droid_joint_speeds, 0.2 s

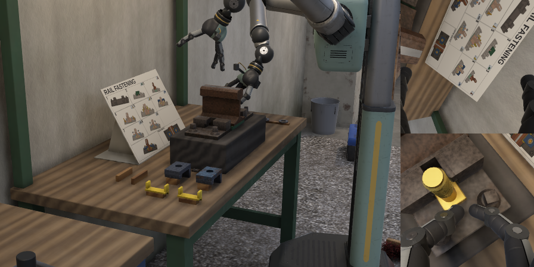R joints 99 30 -123 134 -32 -42 -142, 428 4 161, 43 46 -78, 71 -71 -2, 5, tips 0 -13 145, 23 103 129, 0 10 147, -23 103 129. L joints 138 43 -120 128 -63 -5 5, 550 175 380, 57 -7 -82, 81 23 54, 126, tips 0 75 145, 23 -102 129, 0 -74 147, -23 -103 129. Torso joints 730. Base. Camera 165 2309 752, 17 -94 -30, -98 -17 0

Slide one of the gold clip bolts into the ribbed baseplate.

[-0.17, 0.04, -0.08, -0.05, 0.23, -0.16, -0.27, 1.00, 0.000, 0.011, -0.001, 0.000, 0.000, 0.000, 0.000, -0.014, 0.000, 0.000, 0.000, 0.000, -0.01, -0.01, 0.00, 0.00, 0.00, -0.01, 0.01, 0.00, 0.000, 0.000, 0.000, 0.000, 0.000, 0.000, 0.000, 0.000, 0.000, 0.000, 0.000, 0.000, 0.003, 0.000, 0.000, 0.00]
